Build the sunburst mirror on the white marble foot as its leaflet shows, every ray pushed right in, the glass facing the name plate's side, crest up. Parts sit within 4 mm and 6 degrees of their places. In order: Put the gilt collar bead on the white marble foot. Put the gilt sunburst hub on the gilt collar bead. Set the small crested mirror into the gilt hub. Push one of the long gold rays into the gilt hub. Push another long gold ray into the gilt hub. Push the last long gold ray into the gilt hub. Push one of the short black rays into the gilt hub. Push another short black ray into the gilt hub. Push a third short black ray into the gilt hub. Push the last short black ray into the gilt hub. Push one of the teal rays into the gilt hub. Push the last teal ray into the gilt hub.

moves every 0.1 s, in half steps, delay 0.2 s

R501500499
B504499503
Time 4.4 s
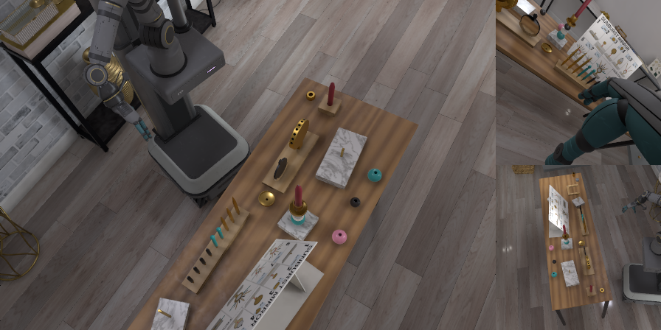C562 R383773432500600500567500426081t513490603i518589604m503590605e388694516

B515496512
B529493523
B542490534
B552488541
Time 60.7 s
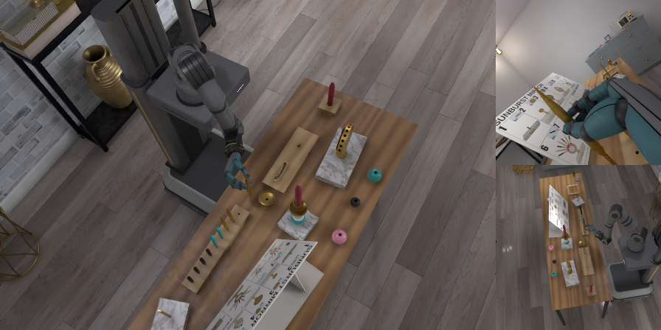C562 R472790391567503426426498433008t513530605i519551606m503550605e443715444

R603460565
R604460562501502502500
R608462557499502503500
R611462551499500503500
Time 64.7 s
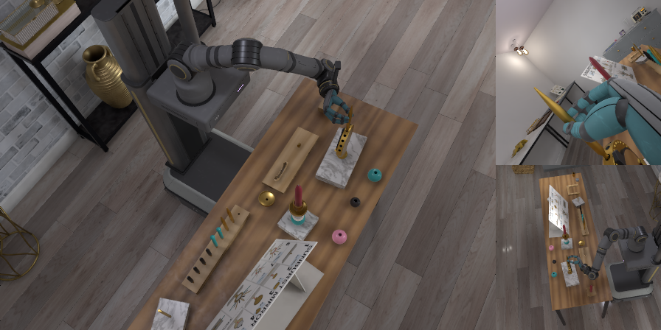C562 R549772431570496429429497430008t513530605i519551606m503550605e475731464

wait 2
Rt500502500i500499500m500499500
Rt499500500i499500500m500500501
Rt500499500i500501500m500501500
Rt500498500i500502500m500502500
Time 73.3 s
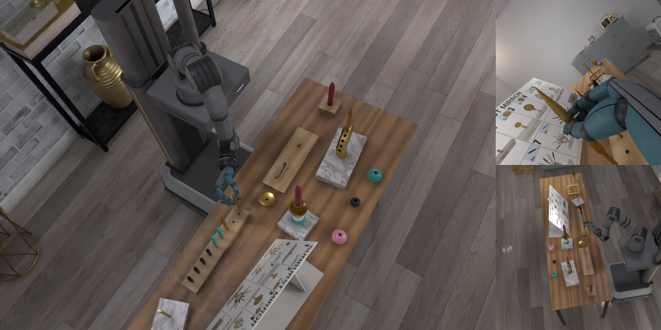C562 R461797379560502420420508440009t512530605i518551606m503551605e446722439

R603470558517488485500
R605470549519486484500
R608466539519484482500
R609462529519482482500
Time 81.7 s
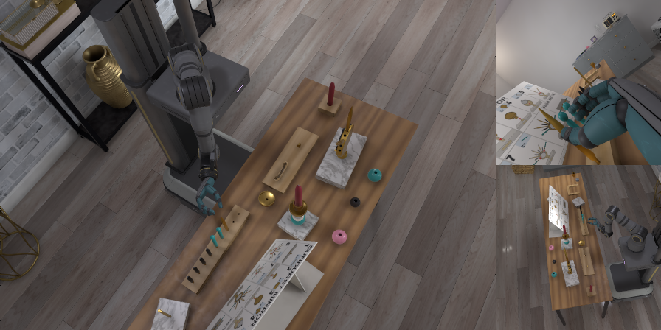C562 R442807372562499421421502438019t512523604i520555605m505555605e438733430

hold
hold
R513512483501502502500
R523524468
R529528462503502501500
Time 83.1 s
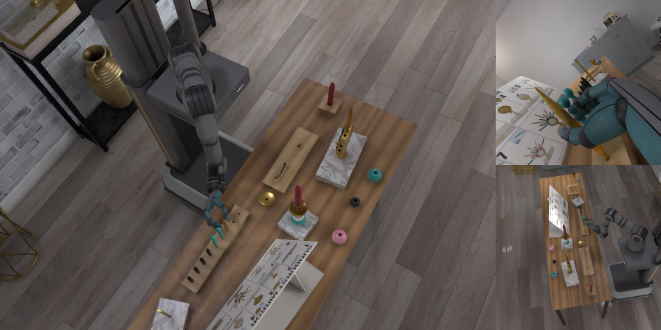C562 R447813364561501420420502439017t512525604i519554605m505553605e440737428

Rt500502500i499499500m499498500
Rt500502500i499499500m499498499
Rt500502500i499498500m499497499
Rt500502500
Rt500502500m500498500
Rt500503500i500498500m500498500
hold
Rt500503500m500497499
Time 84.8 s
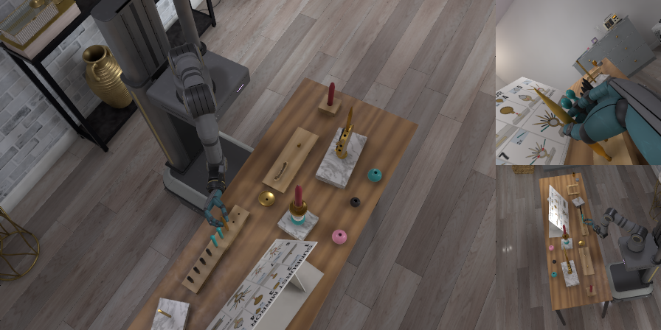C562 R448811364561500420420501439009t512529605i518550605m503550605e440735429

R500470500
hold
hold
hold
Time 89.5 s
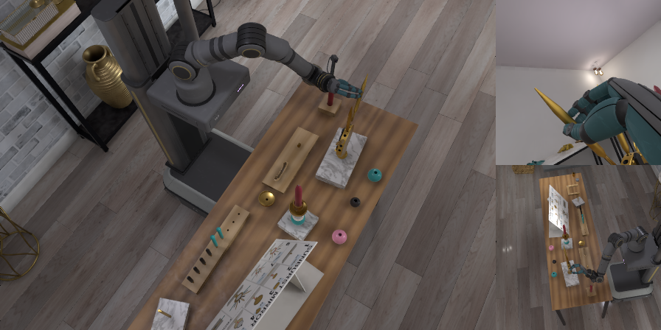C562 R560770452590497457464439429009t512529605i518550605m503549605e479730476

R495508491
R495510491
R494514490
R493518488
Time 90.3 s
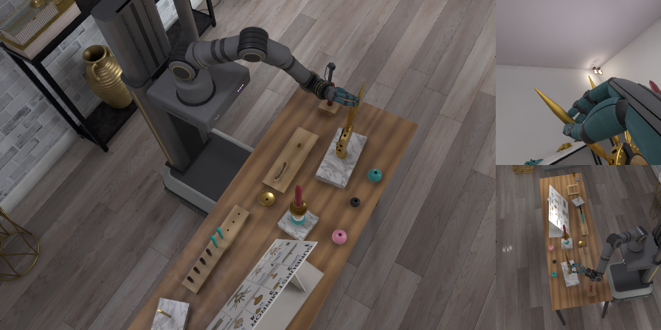C562 R558776449590497457464439429009t512529605i518550605m503549605e480733475

R498508492501502502500
hold
hold
hold
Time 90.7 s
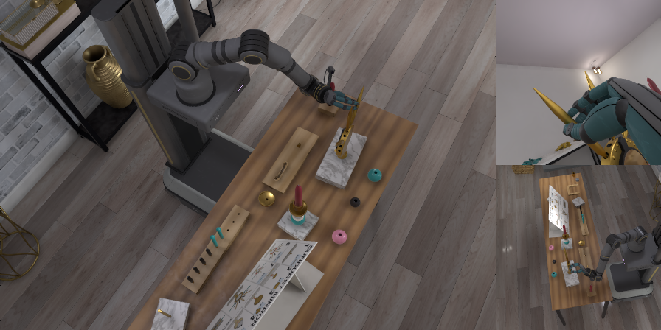C562 R558778447590498456464439429009t512529605i518550605m503549605e480734474

hold
R497500499t500502500m500499500
Rt500499500i500499500m500499500
R497500499i500501500m500501500
R498500501t500498500i500502500m500502500
Rt500498500i500503500m500503500
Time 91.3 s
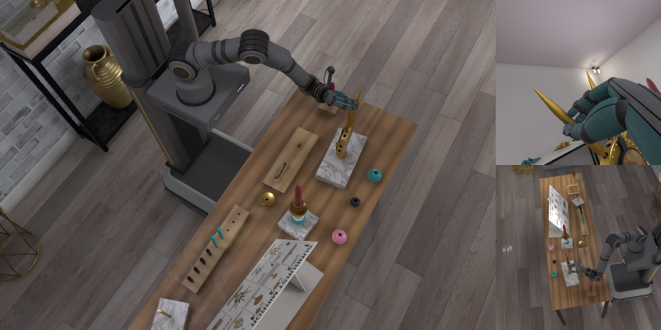C562 R558778447590498456464439429010t512528605i518550605m503550605e480734474

R498502501t500497500i500504500m500503500
R492500502t500497500
R485500506t500497500m500502500
R472498512i501501500m501502500
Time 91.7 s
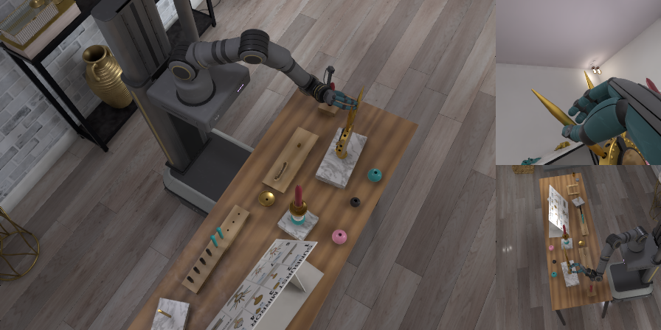C562 R557778448590498456464439429016t512525605i518554605m503553605e480734474

R460500512502500499500t501499500
R442502492511500503500m502501500
R429504465521502508500t501500500i501500500
R423506432527502510500e452442454
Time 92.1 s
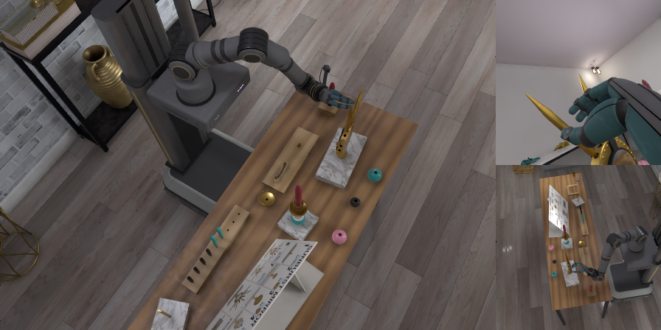C562 R552779450590498456464440429019t512523605i519555605m504555605e478731474

R425506407528504509500
R427508392525504506500
R428508389522504506500
R428508389519504505500
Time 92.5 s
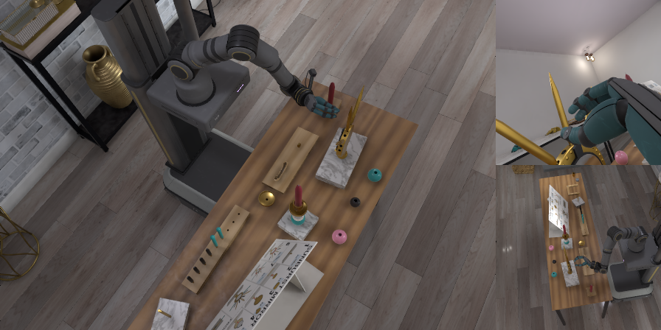C562 R538780437589511456466450420019t513523605i520555605m505555605e469720465

R426508390518504503500
R425510391517506502500
R421510393516506500500
R419510397513506499500
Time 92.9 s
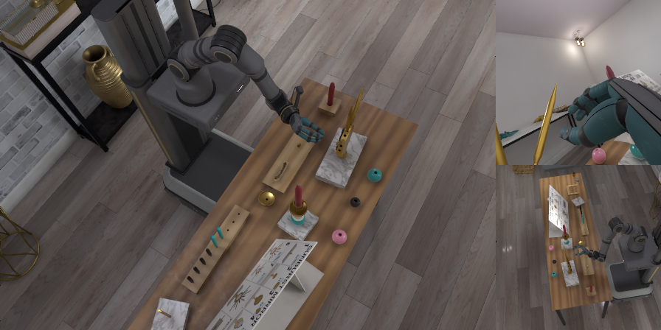C562 R525782417588518456466459415019t513523605i520555605m505555605e460715459

R415510399513504499500
R413512403513504499500
R409512405512506497500
R407514408511506496500
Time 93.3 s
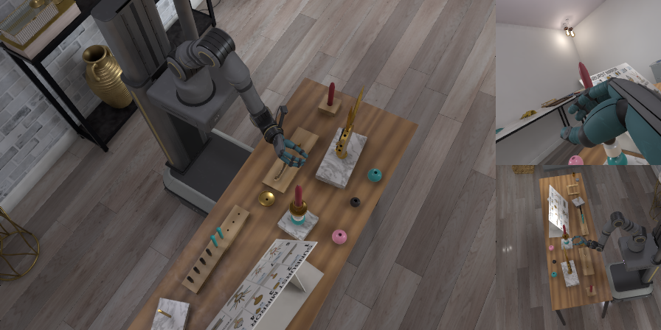C562 R509784398587522455463467413019t513523605i520555605m505555605e452712453

R405514412509506495500
R402516416509504495500
R399516418509504495500
R398518421508504493500
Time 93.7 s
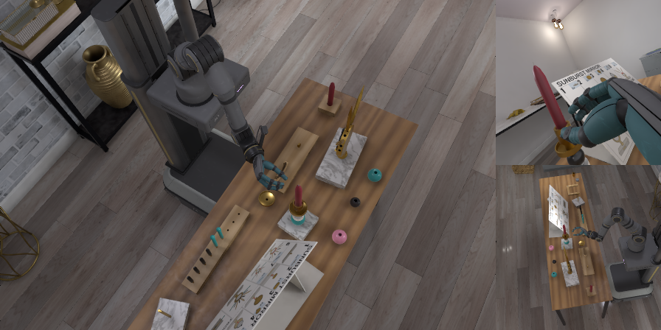C562 R492787381586522454459474412019t513523605i520555605m505555605e445713447

R397520423507506491500
R395522427507506491500
R393524428507504491500
R390524430507504491500
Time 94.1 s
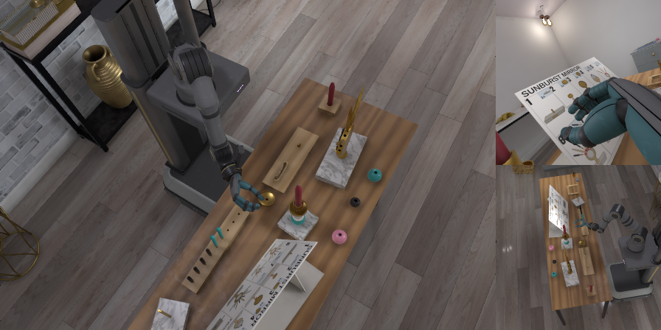C562 R473790366585520452456480413019t513523605i520555605m505555605e438717440

R391526432506504490500
R390528435504504491500
R391530436503504489500
R391532436503504489500
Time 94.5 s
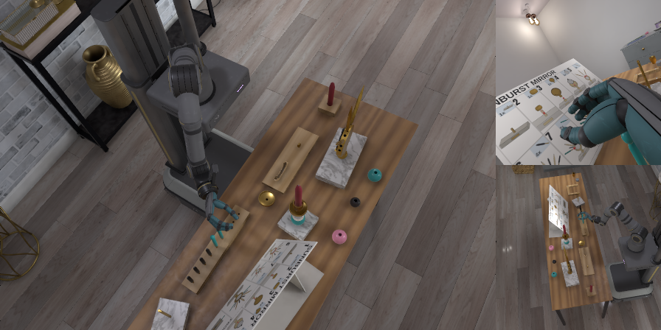C562 R453795353586517451453487413019t513523605i520555605m505555605e430725432

R391536436503506489500
R394538437503506489500
R396542438502504487500
R401546438504504486500
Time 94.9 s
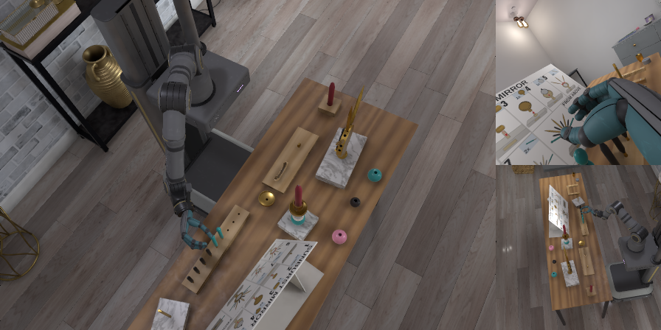C562 R432801341585512449450492414019t513523605i520555605m505555605e420736426

R411550439503504485500
R438550446501506486500
R466546457500506488500
R489528477500504493500
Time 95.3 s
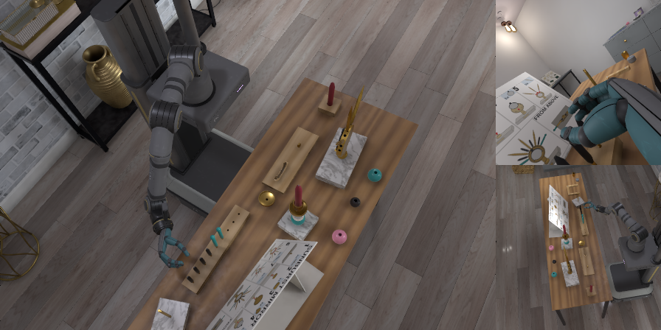C562 R414810330585505448448498414019t513523605i520555605m505555605e410754423

R498512489
hold
hold
hold
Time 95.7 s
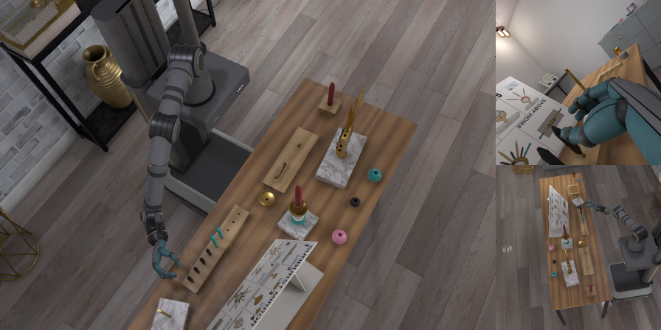C562 R411815326585501447447500415019t513523605i520555605m505555605e408761423

hold
hold
R503498501
R504498502
hold
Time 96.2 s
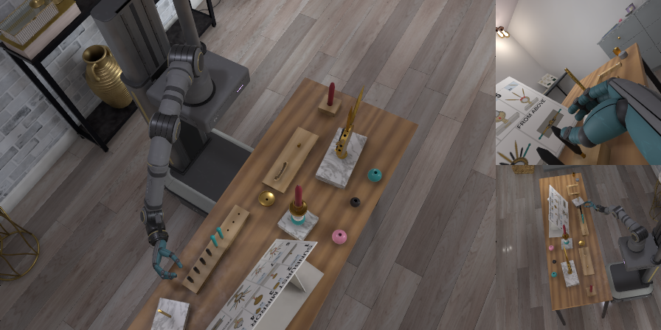C562 R411815326584501447447500416019t513523605i520555605m505555605e408761423

hold
hold
R519512489499500498500
R535524480
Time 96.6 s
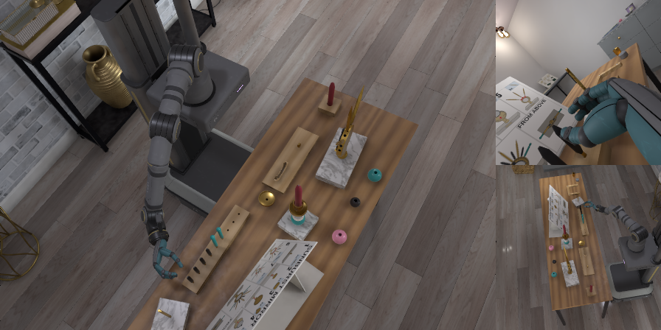C562 R412814326584501447447500416019t513523605i520555605m505555605e408761423

R543526475
R538520478
R528510484
R519504489
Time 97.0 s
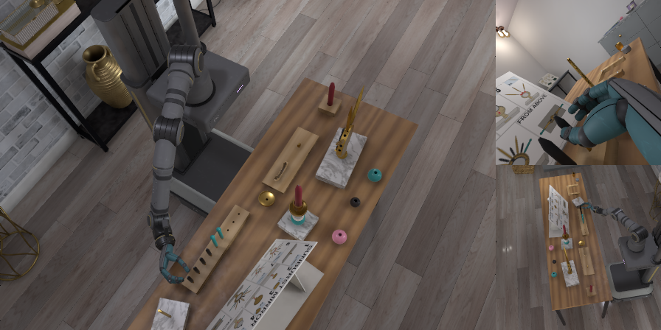C562 R418819322585500447447500415019t513523605i520555605m505555605e410768423

hold
hold
R502498499
hold
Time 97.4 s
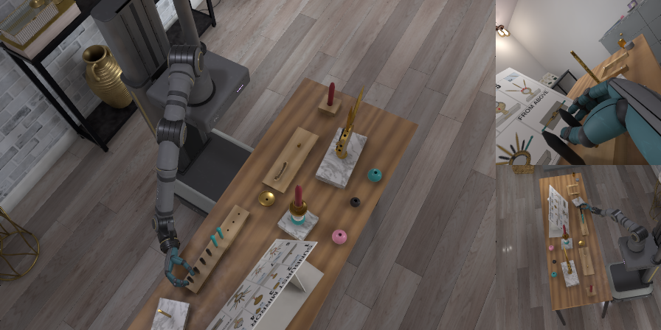C562 R420819320584500447447500416019t513523605i520555605m505555605e411769423

hold
Rt500503500i499499500m499498500
hold
Rt500503500
Rt500504500i499499500m499498500
Rt500504500i499498500m499498500
Rt500504500m499498500
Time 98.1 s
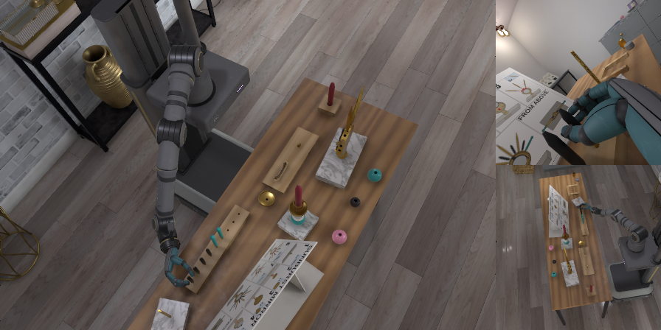C562 R421819320584500447447500416015t513526605i519554605m504553605e411769423

Rt500505499m500498499
Rt500505499i500498500m500497499
Rt500505499
Rt500505499
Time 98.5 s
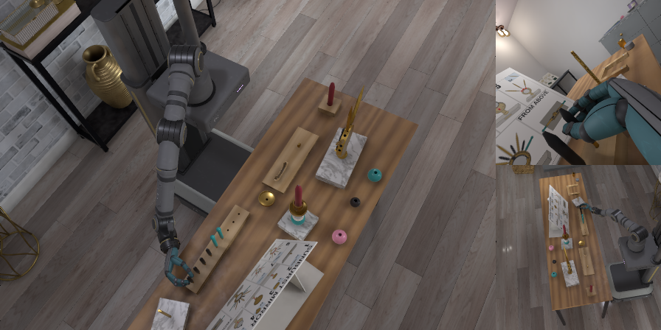C562 R420819320584500447447500416010t513530605i518552605m503552605e411769423

Rt499505499
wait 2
R500496500t500505499
R501490502
R501480502498500501500
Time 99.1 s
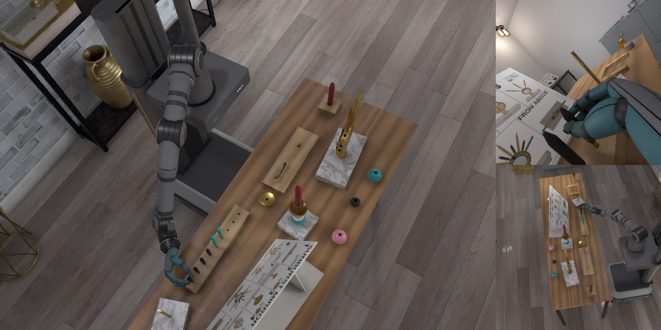C562 R420819320584500447447500416009t513531605i518552606m503552605e411769423

R503472501
R502462499
R502460499
R501470502
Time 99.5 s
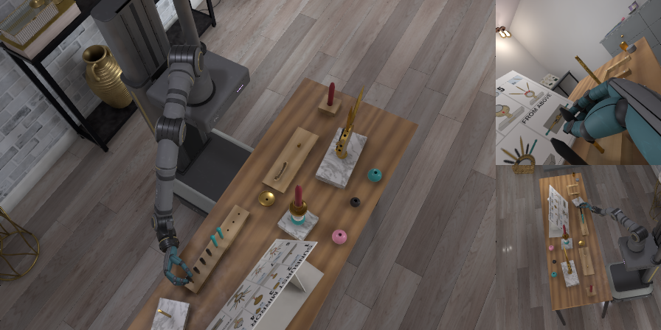C562 R420814321584500446446499416009t513531605i518552606m503552605e412764423

R501484502
hold
hold
R502500499
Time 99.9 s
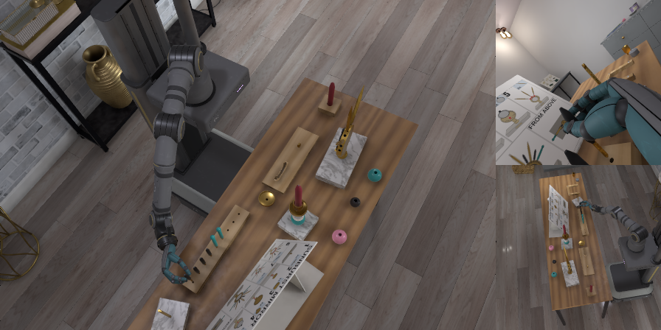C562 R420810321584500446446499416009t513531605i518552606m503552605e412760422

hold
hold
R513468495501486509500
R527438491501474518500
R550420490500464523500
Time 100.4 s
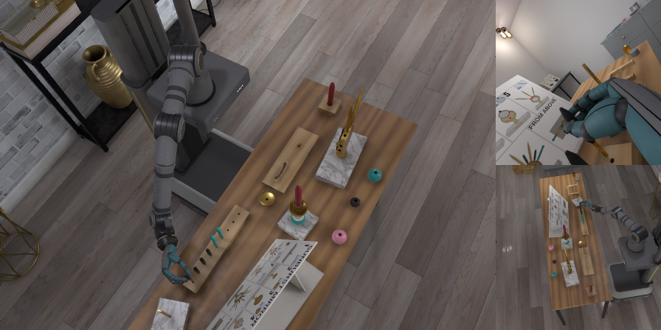C562 R421811321585500447447499415009t513531605i518552606m503552605e412760422

R567424496500462523500
R585430506500462523500
R594434519500462523500
R602440535500462521500
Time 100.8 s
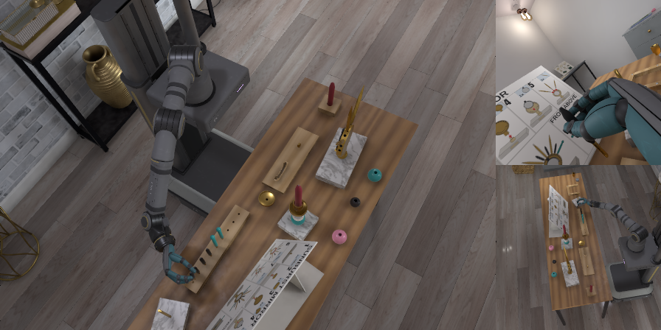C562 R431797320593513467467493406009t513531605i518552606m503552605e415752422

R604444548499462519500
R601450561499464519500e555434519
R598456572497466518500
R593460580497468515500
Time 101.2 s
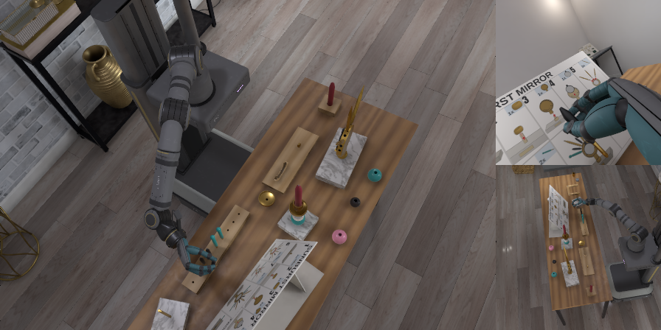C562 R449787327596525489491490401009t513531605i518552606m503552605e424740424

R590464586496470514500
R586466591498472513500
R582470596498474513500
R579472600498474513500
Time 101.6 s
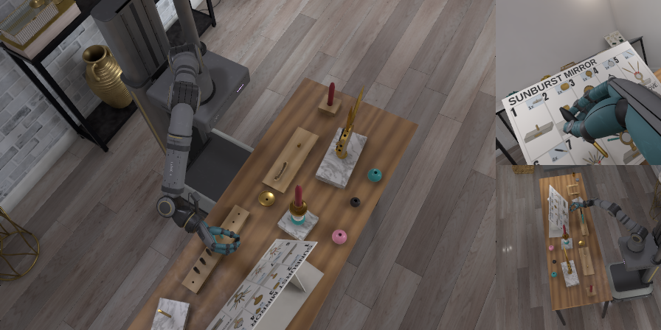C562 R466780342593535507512489401009t513531605i518552606m503552605e433727431

R576474602497476511500
R575474604497476511500
R573476605496476509500
R570478607496478509500
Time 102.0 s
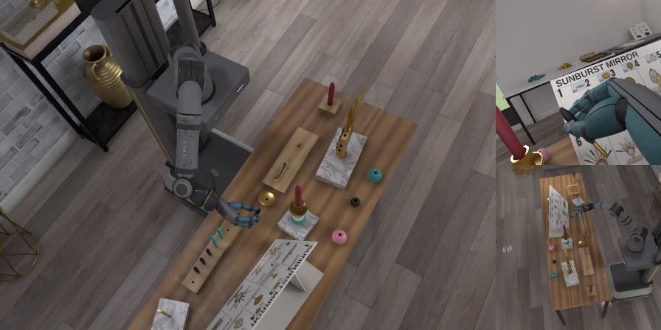C562 R481775361589542520527489404009t513531605i518552606m503552605e438715441

R568480608496480509500
R566480609496480509500
R566482609496480509500
R566482609497480506500
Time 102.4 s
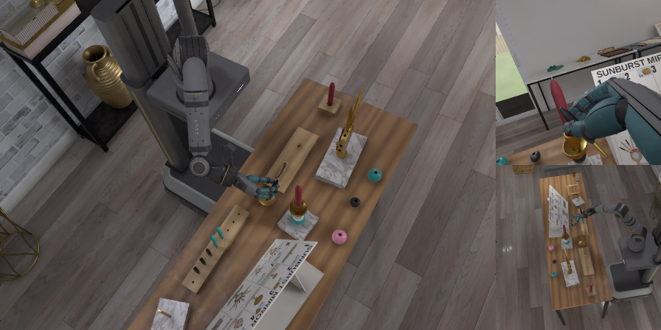C562 R493771381582548530540488409009t513531605i518552606m503552605e439706453

R565484610497482506500
R565484610495482507500
R563484611495482507500
R565484610495482507500
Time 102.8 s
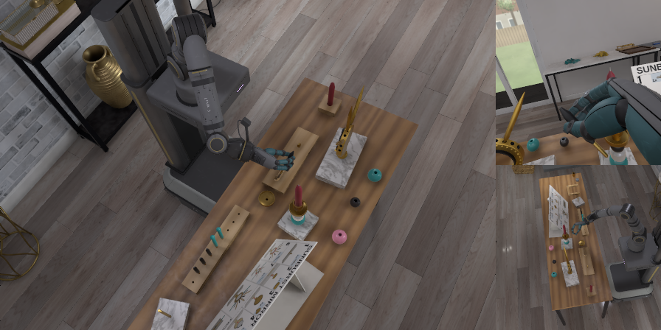C562 R505768402576552538551488415009t513531605i518552606m503552605e437699465

R565484610495484507500
R566486609495484507500
R566486609495484507500
R568488608494484506500
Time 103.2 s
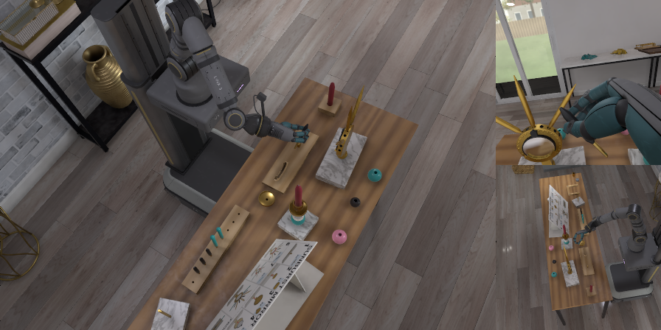C562 R517766423569557544560488421009t513531605i518552606m503552605e434696474

R568488608494484506500
R572488606492484507500
R577488603492484507500
R582488600492484507500
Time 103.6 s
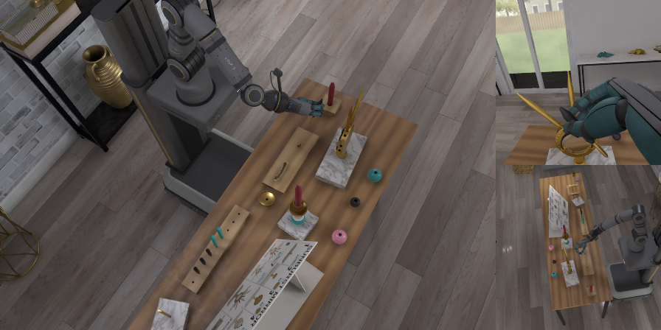C562 R530764444562562548568488428009t513531605i518552606m503552605e433695479

R588490595490484506500
R596494585488484507500
R605498568486484508500
R609506536484484509500
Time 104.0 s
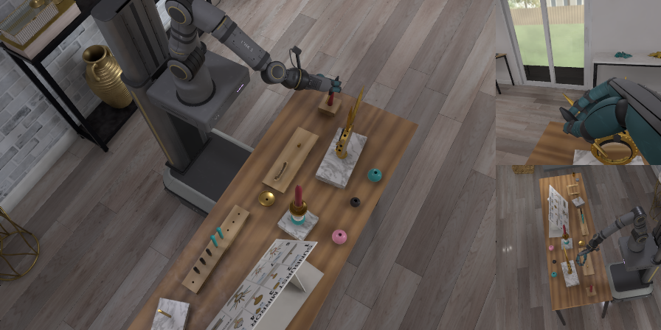C562 R545762462554568550576487436009t513531605i518552606m503552605e439696480

R605516501483484507500
R577526473485488506500
R543534459487492505500
R509542455
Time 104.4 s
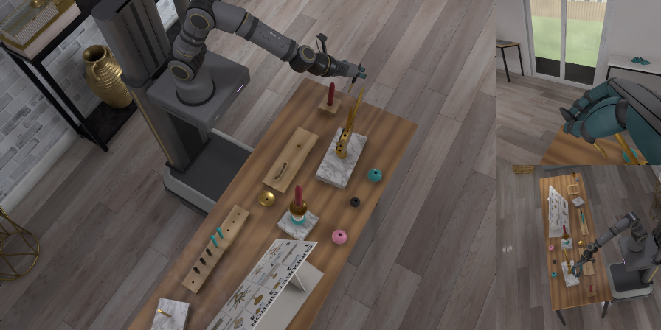C562 R564764468544576548583486446009t513531605i518552606m503552605e454703477

R490552455
R480556458
R481556460
R483550466e511514484
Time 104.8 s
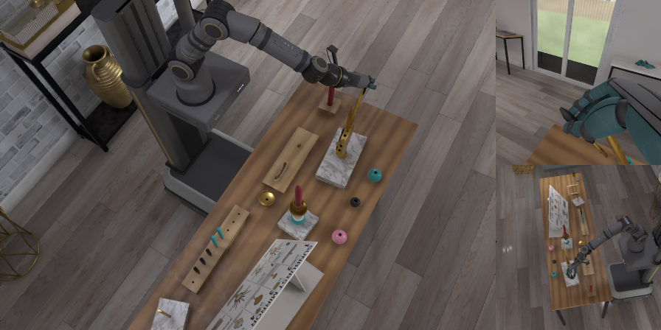C562 R566773461541579546585485449009t513531605i518552606m503552605e458707472

R487538473
R491522484
hold
hold
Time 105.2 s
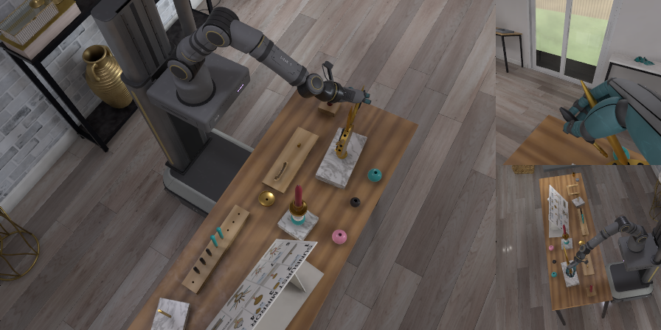C562 R564781455542578546585485449009t513531605i518552606m503552605e459709470

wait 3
R497500499
R496500498
hold
hold
